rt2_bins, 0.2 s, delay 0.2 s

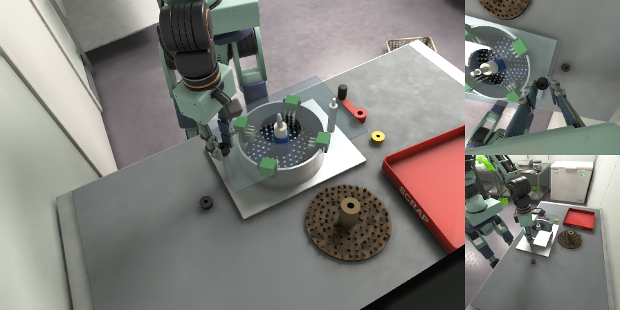R 544 18 991, 1 1 -100, 73 -68 0, 27. Base. Camera 1020 76 1578, -60 -5 -80, 11 98 -14

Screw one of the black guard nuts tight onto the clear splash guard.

0 127 128 128 128 128 134 185 128 128 128
